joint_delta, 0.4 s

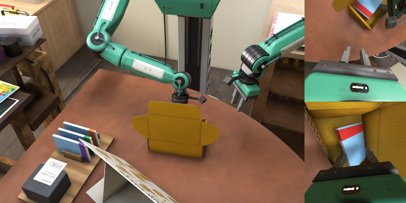R joints 61 10 -98 88 27 -73 -2, 582 69 56, 53 5 -85, 84 7 53, 64. L joints 91 59 -110 111 89 -64 -5, 532 282 202, 2 -17 -99, -83 -56 8, 32. Torso joints 704. Base. Camera 1429 283 1011, -70 -26 -67, -29 96 -7

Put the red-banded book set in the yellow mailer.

R502478541408686506372520 B500500500
